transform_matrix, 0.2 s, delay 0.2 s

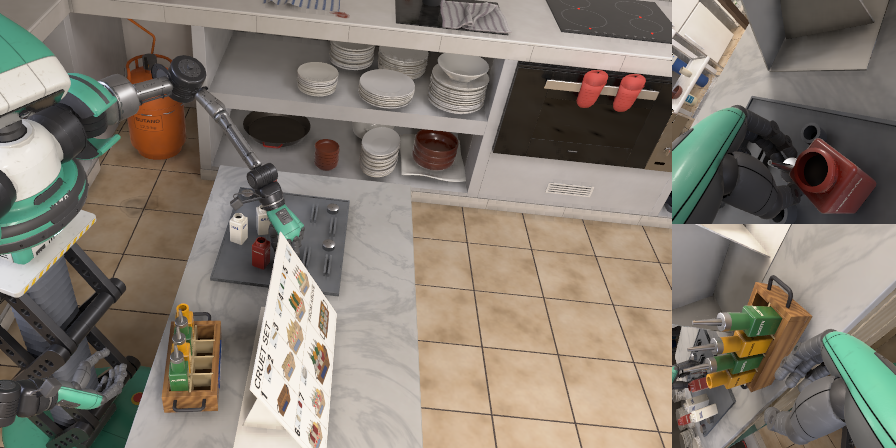R 323 -194 139, -2 100 -7, 68 -4 -74, 30, tips 15 24 125, 21 70 125, 4 69 125, -12 70 122, -28 72 109. L 483 329 42, -1 1 -100, -90 43 1, 21, tips 15 -27 124, 24 -64 126, 7 -62 126, -10 -40 66, -21 -39 60. Base. Camera 917 -818 1232, -19 73 -66, 94 32 9
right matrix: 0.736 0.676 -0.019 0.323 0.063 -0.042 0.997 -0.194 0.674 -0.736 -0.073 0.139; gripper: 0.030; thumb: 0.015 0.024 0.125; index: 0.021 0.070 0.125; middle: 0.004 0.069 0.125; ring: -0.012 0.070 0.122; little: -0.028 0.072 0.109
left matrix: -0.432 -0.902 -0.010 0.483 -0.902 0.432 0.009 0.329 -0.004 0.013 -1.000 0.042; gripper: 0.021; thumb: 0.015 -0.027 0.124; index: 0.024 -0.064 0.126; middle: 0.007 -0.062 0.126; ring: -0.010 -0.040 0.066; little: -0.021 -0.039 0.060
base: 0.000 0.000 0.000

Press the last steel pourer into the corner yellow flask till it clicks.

right matrix: 0.737 0.676 -0.019 0.323 0.063 -0.042 0.997 -0.194 0.673 -0.736 -0.073 0.139; thumb: 0.015 0.024 0.124; little: -0.028 0.071 0.109
left matrix: -0.432 -0.902 -0.011 0.482 -0.902 0.432 0.009 0.329 -0.004 0.014 -1.000 0.041; gripper: 0.004; thumb: 0.016 -0.044 0.120; index: 0.022 -0.054 0.123; middle: 0.006 -0.053 0.122; ring: -0.010 -0.040 0.064; little: -0.021 -0.039 0.057
base: 0.000 0.000 0.001
